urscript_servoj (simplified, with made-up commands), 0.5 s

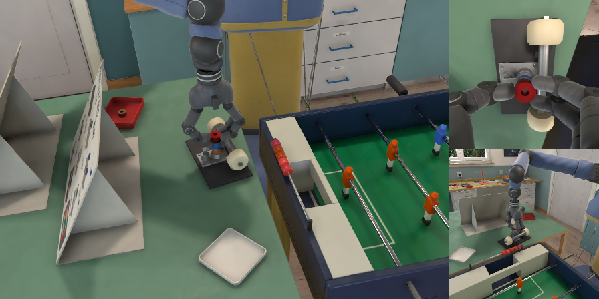R joints 103 36 -107 105 -79 7 51, 753 -174 831, 1 0 -100, -30 95 0, 21, tips 0 -23 158, 15 20 160, -15 20 160. Torso joints 566. Base. Camera 1699 -80 1576, -77 -6 -64, -2 100 -6
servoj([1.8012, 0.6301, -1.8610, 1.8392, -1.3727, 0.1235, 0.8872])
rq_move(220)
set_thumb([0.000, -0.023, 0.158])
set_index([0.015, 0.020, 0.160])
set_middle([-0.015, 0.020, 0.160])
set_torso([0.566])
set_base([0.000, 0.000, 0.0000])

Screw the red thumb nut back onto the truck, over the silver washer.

servoj([1.8007, 0.6312, -1.8629, 1.8418, -1.3673, 0.1235, 1.8403])
rq_move(245)
set_thumb([0.000, -0.017, 0.155])
set_index([0.015, 0.014, 0.157])
set_middle([-0.015, 0.014, 0.157])
set_base([0.000, 0.000, 0.0001])
